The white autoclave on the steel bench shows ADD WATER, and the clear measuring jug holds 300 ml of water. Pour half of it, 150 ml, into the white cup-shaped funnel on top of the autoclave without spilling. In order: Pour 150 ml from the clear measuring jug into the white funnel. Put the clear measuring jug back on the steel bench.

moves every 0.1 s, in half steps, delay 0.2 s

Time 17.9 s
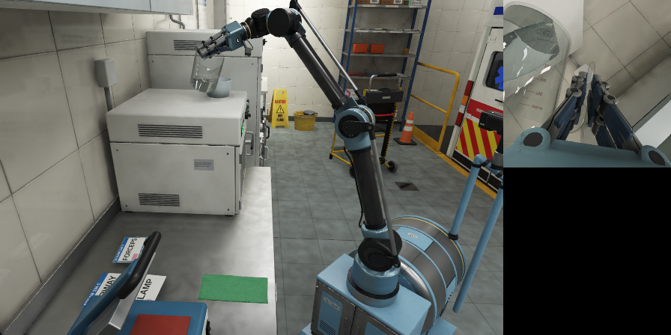C524 R456524560415540465492425435009

hold
hold
hold
hold
hold
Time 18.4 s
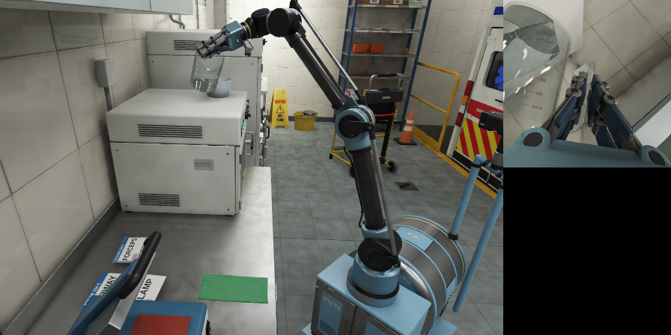C524 R456524560415540465492425435009

hold
hold
hold
hold
hold
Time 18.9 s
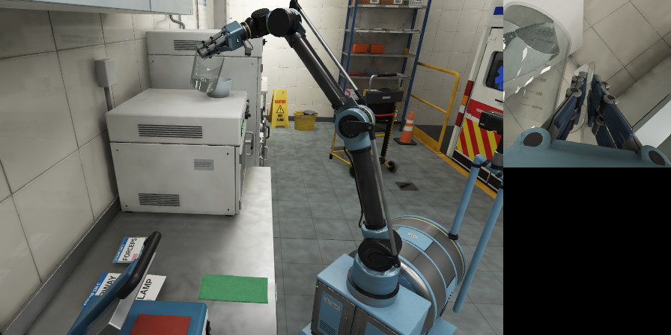C524 R456524560415540465492425435009

hold
hold
hold
hold
hold
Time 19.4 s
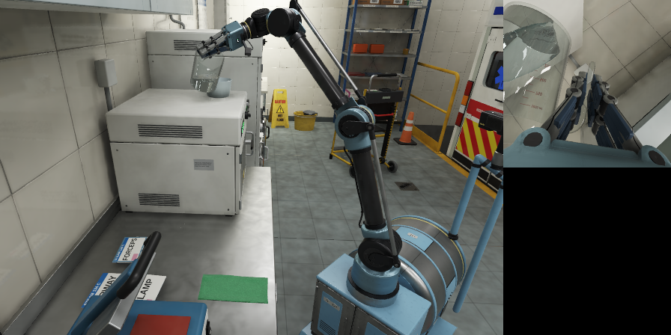C524 R456524560415540465492425435009

hold
hold
hold
hold
hold
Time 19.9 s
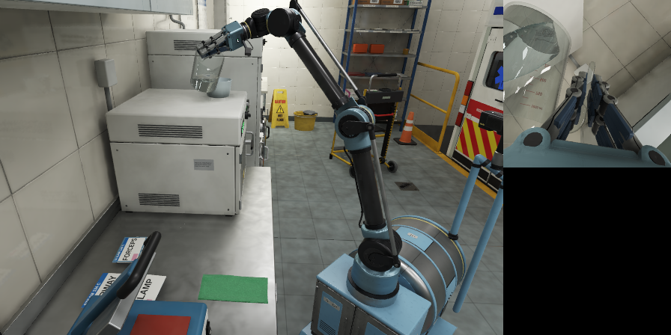C524 R456524560415540465492425435009

hold
hold
hold
hold
hold
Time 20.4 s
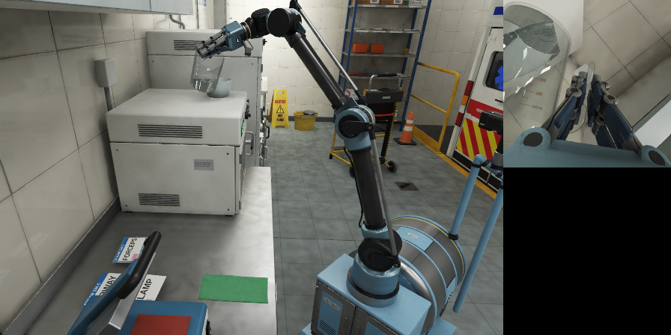C524 R456524560415540465492425435009

hold
R504496505500500500500
R505496506498500501500
R508494506496500501500
R509494508496500501500
